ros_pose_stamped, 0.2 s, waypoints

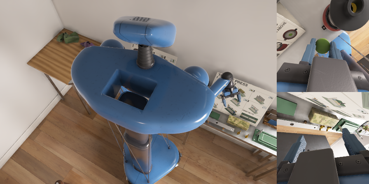R 432 -485 180, -21 -47 -86, 61 -75 26, 94. L 386 -27 240, 18 -25 -95, -81 -59 0, 35. Base. Camera -506 -278 1549, 45 28 -85, 44 -89 -6
right_pose: {position: {x: 0.4317, y: -0.4848, z: 0.1800}, orientation: {x: 0.918, y: 0.294, z: -0.179, w: 0.197}}
right_gripper: {position: 0.0940}
left_pose: {position: {x: 0.3862, y: -0.0269, z: 0.2403}, orientation: {x: 0.880, y: -0.448, z: 0.138, w: 0.070}}
left_gripper: {position: 0.0355}
base: {forward: 0.0000, left: 0.0000, turn_left: 0.000}

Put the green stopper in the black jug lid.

right_pose: {position: {x: 0.4319, y: -0.4848, z: 0.1794}, orientation: {x: 0.918, y: 0.294, z: -0.179, w: 0.197}}
left_pose: {position: {x: 0.3939, y: -0.1202, z: 0.2730}, orientation: {x: 0.863, y: -0.478, z: 0.140, w: 0.081}}
left_gripper: {position: 0.0000}
base: {forward: -0.0001, left: 0.0002, turn_left: 0.001}
